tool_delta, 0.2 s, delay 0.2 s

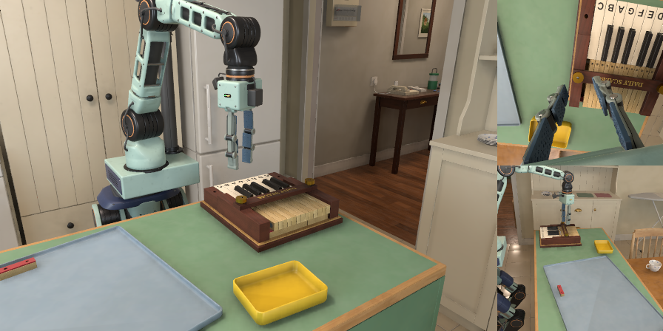R -21 276 869, -1 100 1, 56 -1 83, 46. Base. Camera 472, 0 32 95, 100 0 0

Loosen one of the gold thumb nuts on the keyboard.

R499502521499499526500 B500500500
